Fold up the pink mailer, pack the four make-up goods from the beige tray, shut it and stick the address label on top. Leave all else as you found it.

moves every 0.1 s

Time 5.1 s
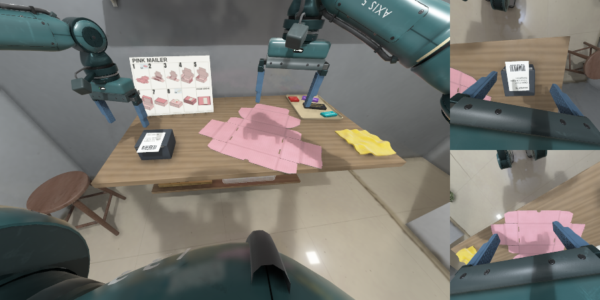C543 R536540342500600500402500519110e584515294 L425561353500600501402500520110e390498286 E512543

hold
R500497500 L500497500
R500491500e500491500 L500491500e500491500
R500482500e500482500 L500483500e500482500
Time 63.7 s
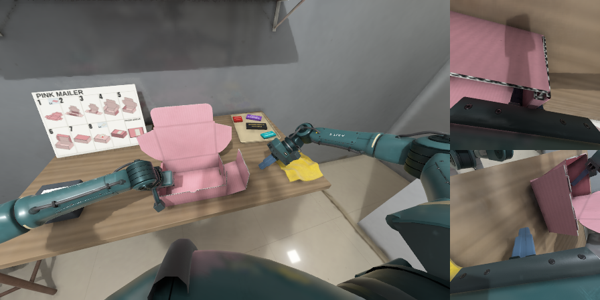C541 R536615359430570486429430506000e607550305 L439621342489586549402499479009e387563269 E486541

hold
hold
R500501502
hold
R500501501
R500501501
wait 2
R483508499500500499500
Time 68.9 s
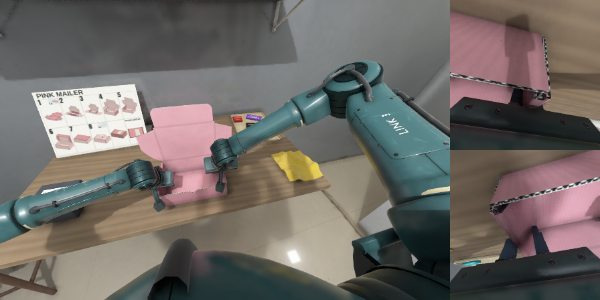C541 R494614352491588546402500479029e561526327 L439621342489586549402499479009e387564269 E486541

R500511500503500502490
R501505502
R501504501499500500490
R502503502499500500490
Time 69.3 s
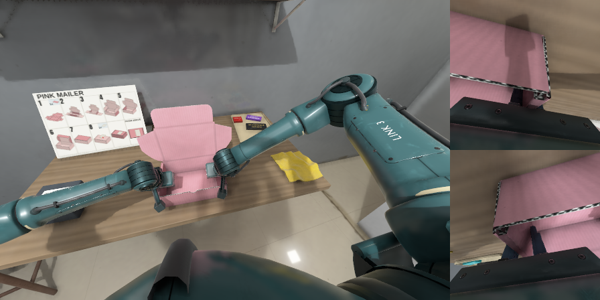C541 R494617352488585552402499480022e563530327 L439621342489586549402499479009e387564269 E486541

R503503502499500499490
R503503502499500498490
R504502502499500498490
R504502502499500498490
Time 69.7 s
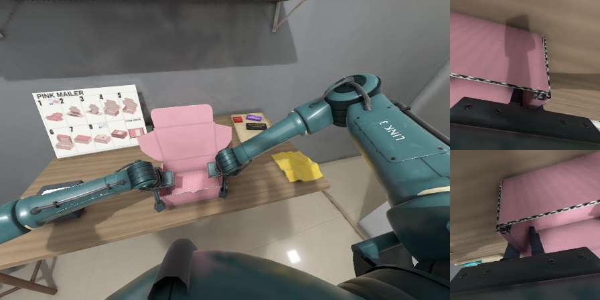C541 R495617352487585552402497480018e565529327 L439621342489586549402499479009e387564269 E486541

R502503502500500497491
R502503502500500497492
R501504502499500498493
R501504502499500498494
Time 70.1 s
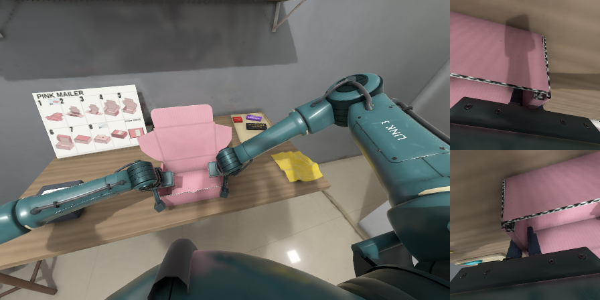C541 R496617352487585552402498480011e565529327 L439621342489586549402499479009e387564269 E486541

R500504501499500498495
R500504501499500499495
R499504501499500499495
hold
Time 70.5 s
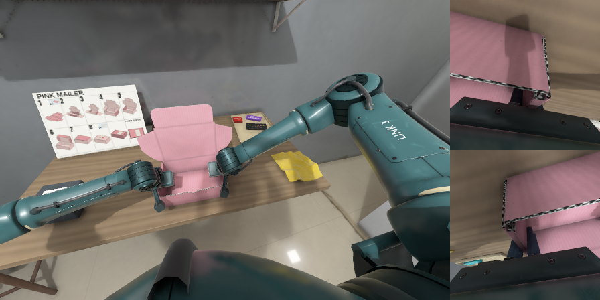C541 R496617352488585552402499480009e565529327 L439621342489586549402499479009e387564269 E486541

R499504501
R499508501499500500507
R499516501
R499525501
